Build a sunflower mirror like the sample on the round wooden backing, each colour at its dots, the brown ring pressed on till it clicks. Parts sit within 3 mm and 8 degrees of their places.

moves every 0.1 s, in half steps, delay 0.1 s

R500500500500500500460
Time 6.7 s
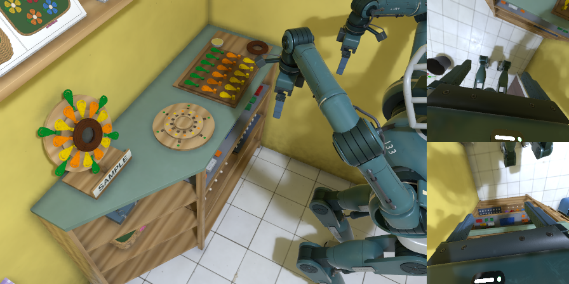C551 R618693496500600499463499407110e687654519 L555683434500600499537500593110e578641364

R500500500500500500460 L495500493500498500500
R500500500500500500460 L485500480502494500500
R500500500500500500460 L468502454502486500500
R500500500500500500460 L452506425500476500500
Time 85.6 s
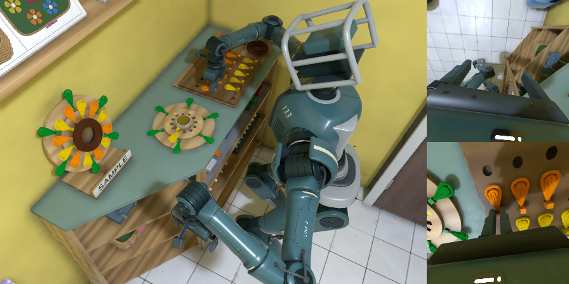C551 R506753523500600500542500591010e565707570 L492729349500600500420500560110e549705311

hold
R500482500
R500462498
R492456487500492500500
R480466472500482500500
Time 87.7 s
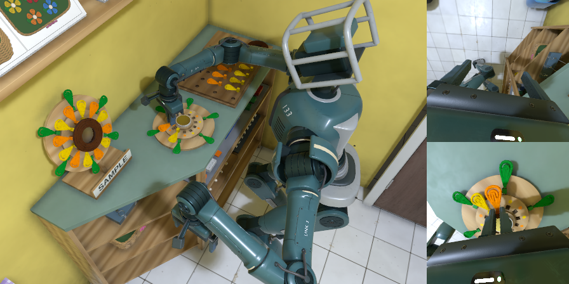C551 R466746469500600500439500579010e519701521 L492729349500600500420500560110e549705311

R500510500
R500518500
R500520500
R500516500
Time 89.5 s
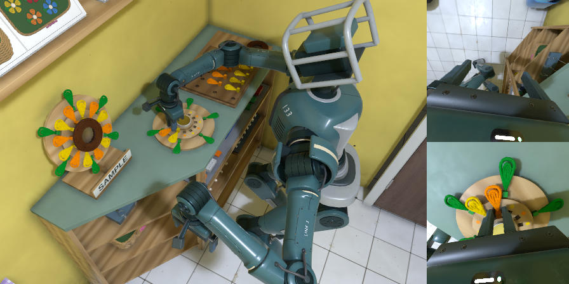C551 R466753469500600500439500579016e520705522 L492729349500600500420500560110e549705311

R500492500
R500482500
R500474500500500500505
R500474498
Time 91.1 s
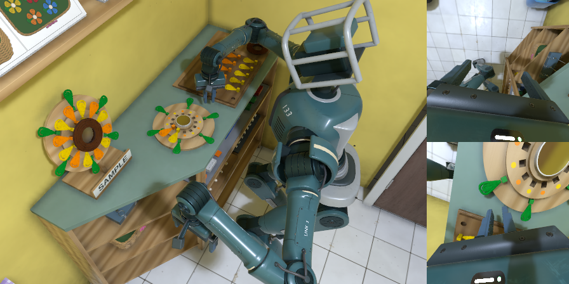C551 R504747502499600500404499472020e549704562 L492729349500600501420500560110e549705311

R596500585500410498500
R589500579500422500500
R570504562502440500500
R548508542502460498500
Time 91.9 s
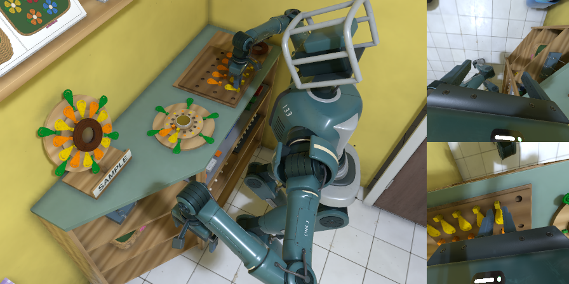C551 R531749526500600500458500409020e587702575 L492729349500600500420500560110e549705311

R500500502500500500500
hold
hold
R500510498
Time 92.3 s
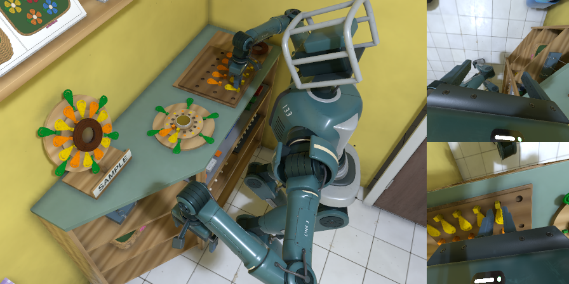C551 R531749526500600500458500409020e587702575 L492729349500600500420500560110e549705311

R500520498
R502522500
R502518500
R500512500
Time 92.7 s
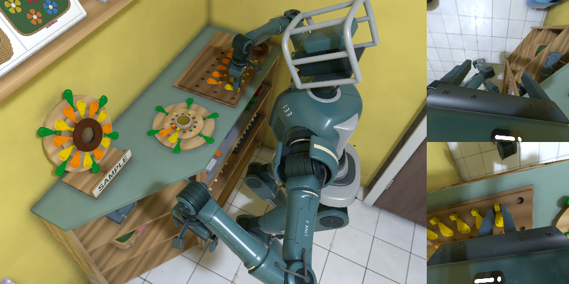C551 R531752526500600500457500410020e588703575 L492729349500600500420500560110e549705311

hold
hold
R500500500500500500480
hold
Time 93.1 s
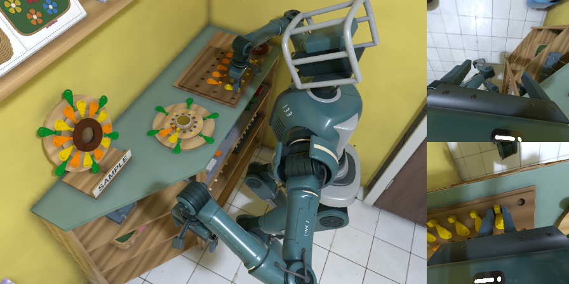C551 R531754526500600500457500410020e588704575 L492729349500600500420500560110e549705311

hold
hold
hold
hold
R500482500
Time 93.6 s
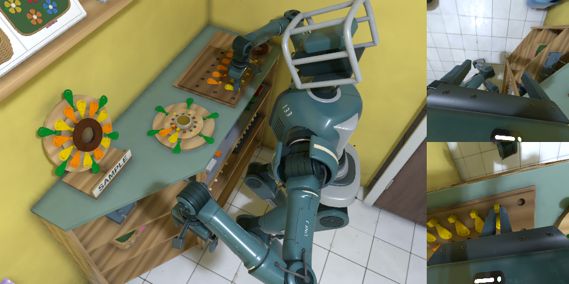C551 R531753526500600500457500410010e588704575 L492729349500600500420500560110e549705311

R498462498
R489458491500496500500
R473466481500492498500
R449474462500486500500
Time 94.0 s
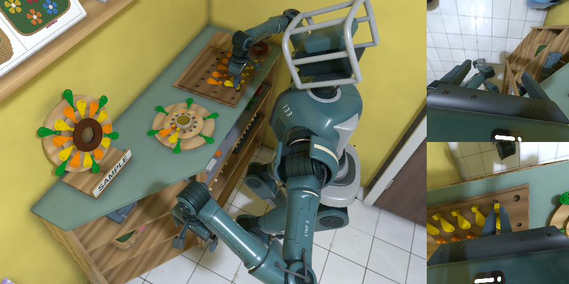C551 R528746524500600500460500408010e583703575 L492729349500600500420500560110e549705311

R426482445500480500500e392498474
R409492431500478500500e376500459
R402498426500478500500e379502449
R399500422500478502500e383502436
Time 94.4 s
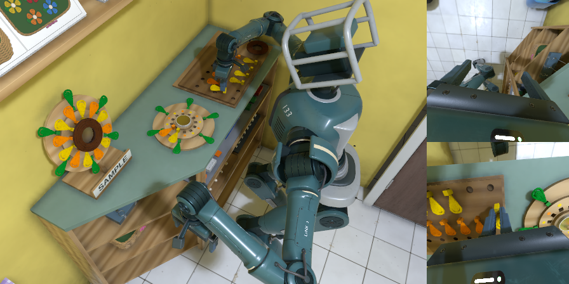C551 R513744513501600500472501404010e565703570 L492729349500600500420500560110e549705311

R397500422498476502500e394500429
R397500422498476502500e406498425
R397502422498478502500
R395502423500478502500
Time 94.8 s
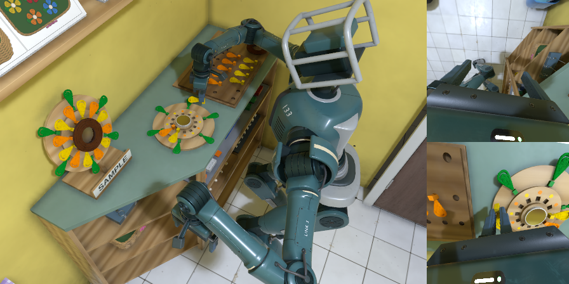C551 R491743496501600500489500401010e541702555 L492729349500600500420500560110e549705311

R398500424500476502500
R404500430500476502500
R413502438500478502500
R436508454500482502500
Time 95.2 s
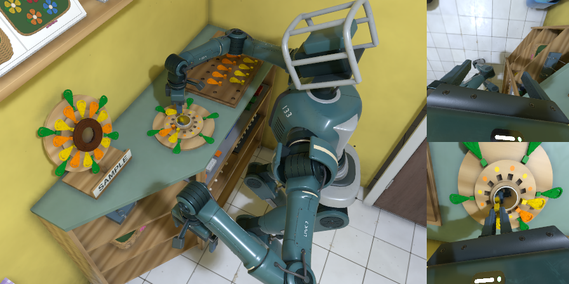C551 R471743481501600500506500400010e525701535 L492729349500600500420500560110e549705311

R460514471499488504500
R480512488
hold
R498502502500500500500
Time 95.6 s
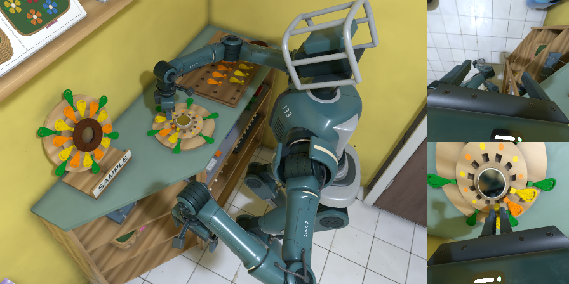C551 R463746475500600500513500401010e520701524 L492729349500600500420500560110e549705311

R500500502
R500502502
R500508500
R500516500
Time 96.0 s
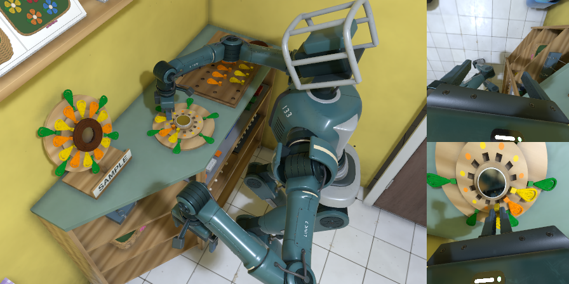C551 R463746475500600500513500401010e520701524 L492729349500600500420500560110e549705311

R500520500
R500518502
R500514502
R500510500
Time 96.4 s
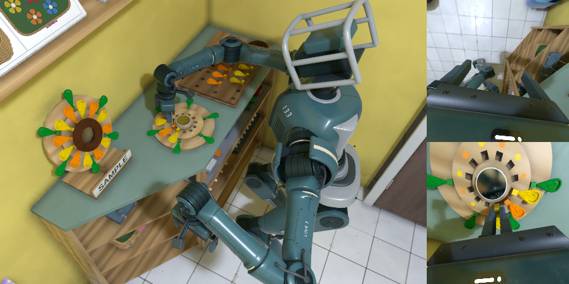C551 R463750476500600500513500401010e520702525 L492729349500600500420500560110e549705311

R500510498
R500510498
R500512500
R500512500
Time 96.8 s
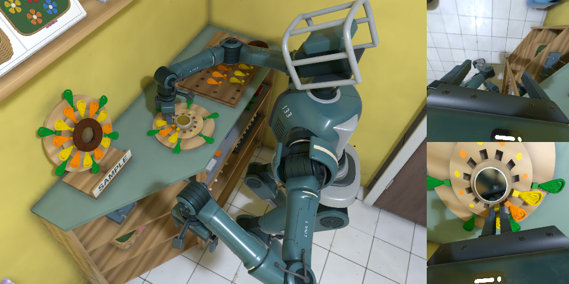C551 R463752475500600500513500401010e520704525 L492729349500600500420500560110e549705311

hold
R500502500
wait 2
R500502500500500500510
R500502500500500500505
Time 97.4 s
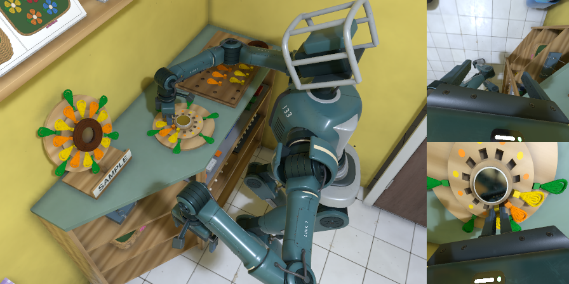C551 R463753475500600500513500401013e521704525 L492729349500600500420500560110e549705311

hold
hold
R500494500
R500482500
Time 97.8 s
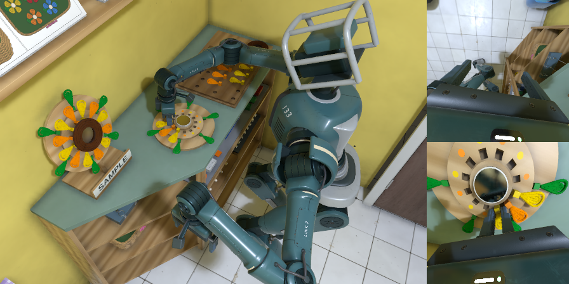C551 R463753475500600500513500401015e521704525 L492729349500600500420500560110e549705311

R500474500500500500505
R500474500
R505480505500502500500
R514490516500506500500
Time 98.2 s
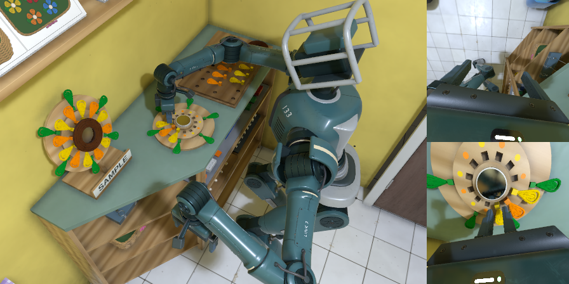C551 R464748475500600500513500401020e520702525 L492729349500600500420500560110e549705311

R531498538500510500500
R548502562500516500500
R563500581500522500500
R567500584500524498500
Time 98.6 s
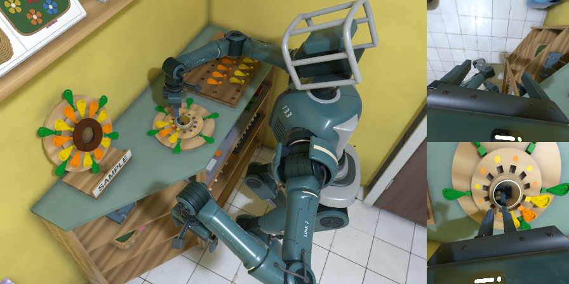C551 R471748485499600500504500400020e525702534 L492729349500600500420500560110e549705311

R569500586500524498500
R569500586500522498500
R569500586500522498500
R569500586500524498500
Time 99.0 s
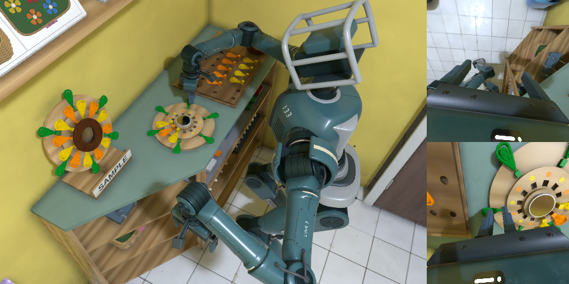C551 R486747503500600500487500401020e538704553 L492729349500600500420500560110e549705311

R569500586500524500500
R567500584500522500500
R567500584500522498500
R567500584502522498500
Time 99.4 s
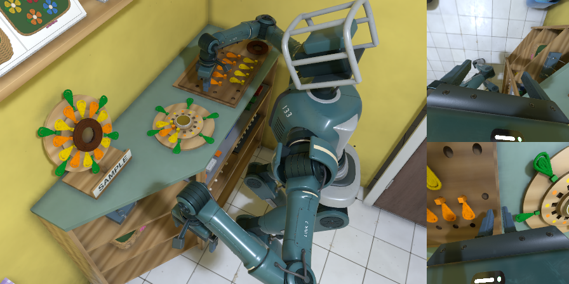C551 R502747523499600500468499405020e562704569 L492729349500600500420500560110e549705311

R558502571502520498500
R539508550500514498500
R519510526500508500500
R507506509
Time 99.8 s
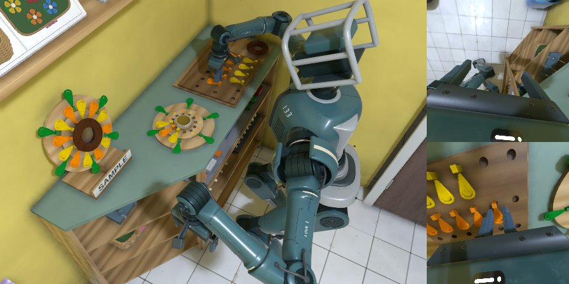C551 R511749535500600500458500409020e575704574 L492729349500600500420500560110e549705311

R502500502
hold
hold
R500510500
R500522500
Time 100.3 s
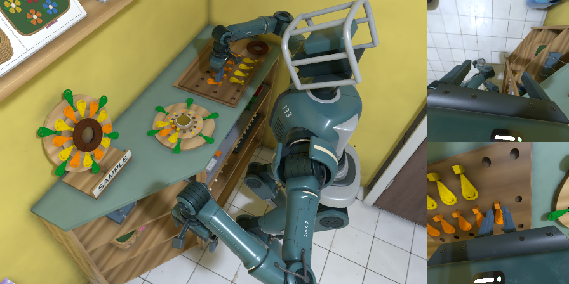C551 R512749535500600500458500409020e576704574 L492729349500600500420500560110e549705311

R502524502500502498500
R500518502
R500510500
R500506500
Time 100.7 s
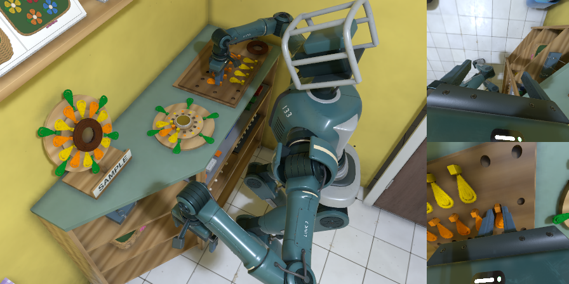C551 R512753535501600500457500410020e576705574 L492729349500600500420500560110e549705311

R500502500
hold
R500500500500500500480
hold
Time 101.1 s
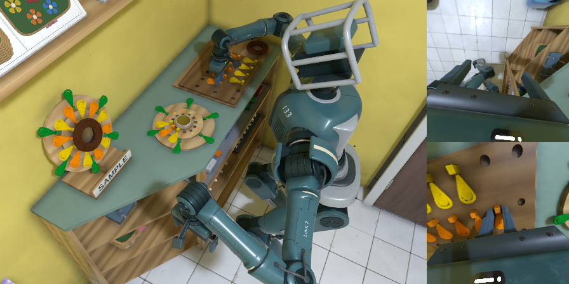C551 R512754535501600500457500410017e576705574 L492729349500600500420500560110e549705311

hold
hold
hold
hold
R500480500
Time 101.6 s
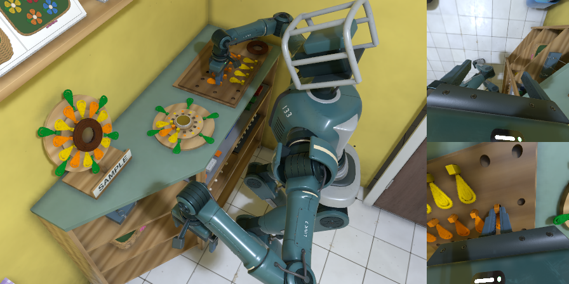C551 R512754535500600500457500410010e576705574 L492729349500600500420500560110e549705311

R498462498
R490458487
R479466475500498500500e467484492
R456474453e439488482
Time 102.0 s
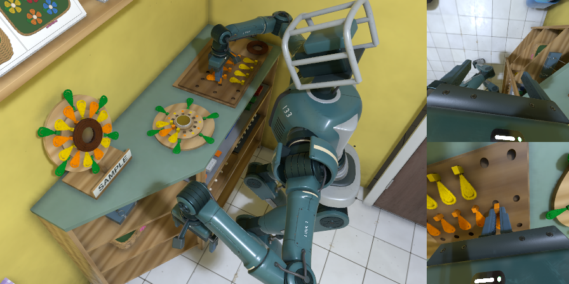C551 R510746532500600500458500409010e572703573 L492729349500600500420500560110e549705311

R437482431500498500500
R424494413
R418498408500498500500
R415500406
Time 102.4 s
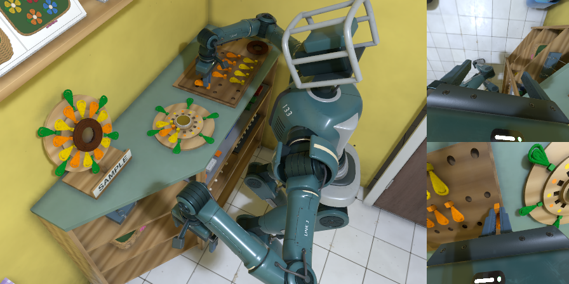C551 R497744518501600500459501409010e557703567 L492729349500600500420500560110e549704311

R415500404498496502500
R413500402
R415500404
R420500411500498502500
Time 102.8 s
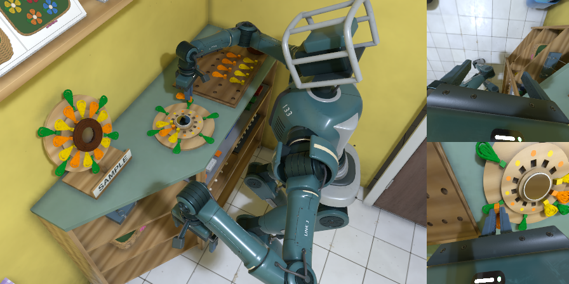C551 R479744498501600500460500408010e536702550 L492729349500600500420500560110e549704311

R428502423
R446508442500498502500
R467514464
R484510486
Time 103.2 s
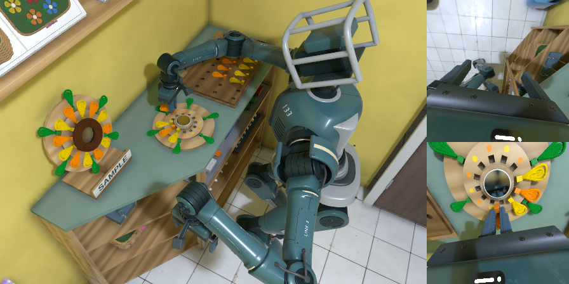C551 R465745483501600501462501408010e523701530 L492729349500600500420500560110e549704311

hold
hold
R500500500
R500502500
R500510500
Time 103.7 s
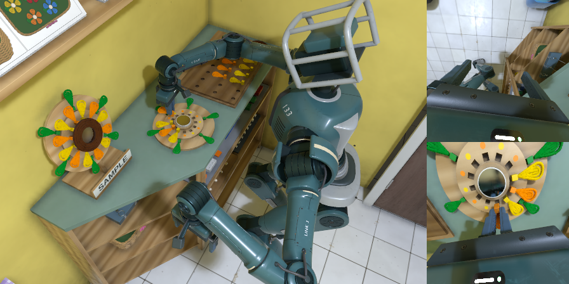C551 R464746482500600500461500408010e522701529 L492729349500600500420500560110e549704311

R500518500
R500520500
R500518500
R500514500
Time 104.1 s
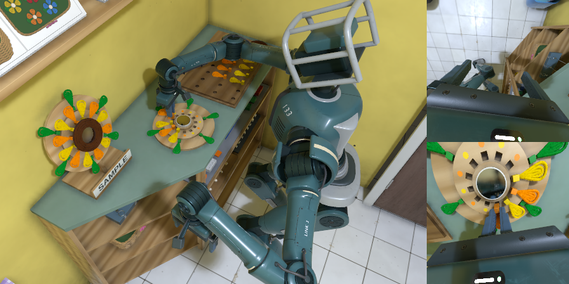C551 R464749482500600500462500408010e522703530 L492729349500600500420500560110e549704311

R500510500
R500508500
R500510500
R500512500
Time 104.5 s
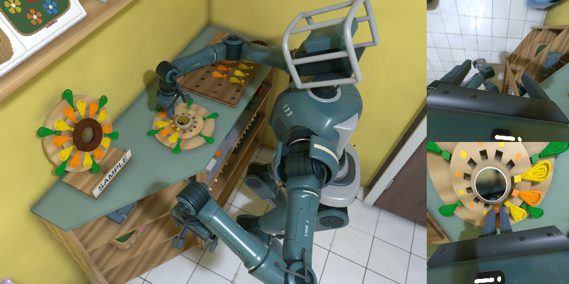C551 R464752482500600500462500408010e523704530 L492729349500600500420500560110e549704311

R500512500
hold
hold
R500502500500498500510
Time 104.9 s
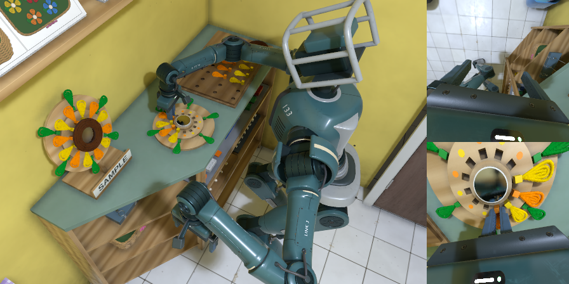C551 R464753482500600500462500408010e523705530 L492729349500600500420500560110e549704311

R500502500500498500505
hold
hold
R500498500
R500488500
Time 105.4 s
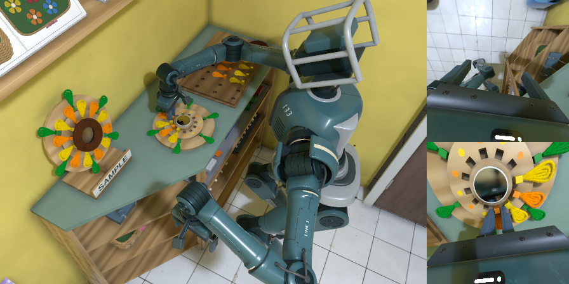C551 R464753482500600500462500407015e523705530 L492729349500600500420500560110e549704311

R500478500500500500505
R500474500
R502476500
R511484509
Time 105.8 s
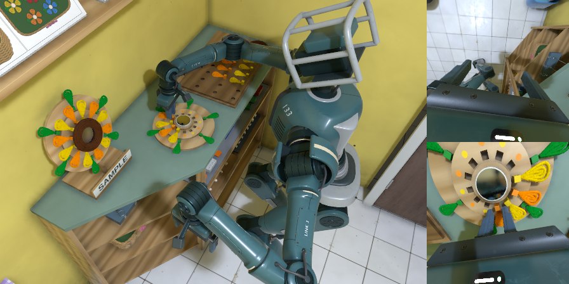C551 R464749482500600500462500407020e523703530 L492729349500600500420500560110e549704311

R525494521500502500500
R549500540
R574500555
R587500567
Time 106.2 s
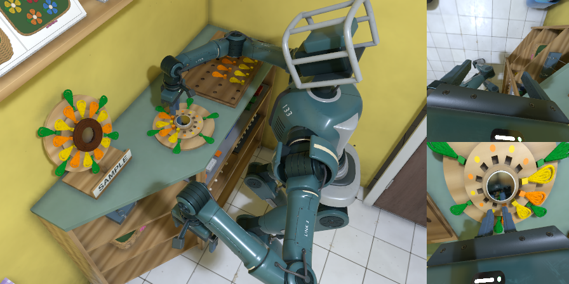C551 R470747487500600500462500408020e526703536 L492729349500600500420500560110e549704311

R590500571500502498500
R592500571
R592500571500502498500
R592502571
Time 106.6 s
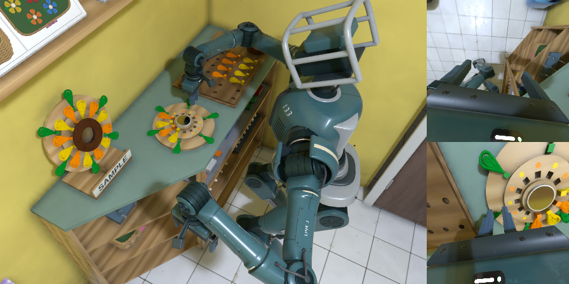C551 R488747501500600500461500408020e541705555 L492729349500600500420500560110e549704311

R592500571500502498500
R592500571
R592500573
R592500573502502500500
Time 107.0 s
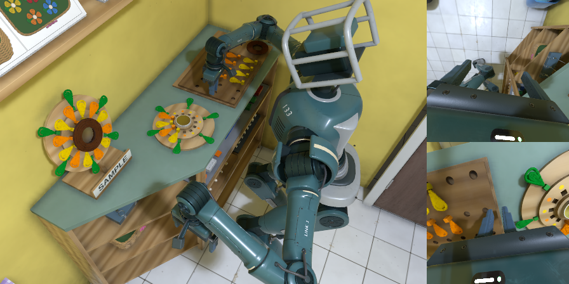C551 R510747518500600500460500409020e567704571 L492729349500600501420500560110e549704311

R592500571
R587502567500502498500
R581502564500502498500
R561506549
